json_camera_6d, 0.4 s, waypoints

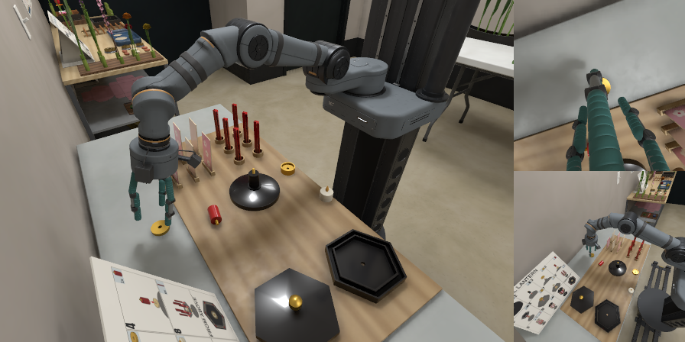R -255 104 719, -18 82 55, -82 -43 38, 70. Base. Camera 594, -3 -77 -63
{"arm": {"position": [-0.255, 0.104, 0.719], "rotation": [-0.544, 0.381, -0.748, -0.820, -0.429, 0.378], "gripper": 0.070}, "base": [0.000, 0.000, 0.000]}

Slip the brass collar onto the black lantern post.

{"arm": {"position": [-0.272, 0.146, 0.744], "rotation": [-0.442, 0.401, -0.802, -0.880, -0.365, 0.303], "gripper": 0.070}, "base": [0.000, 0.000, 0.000]}
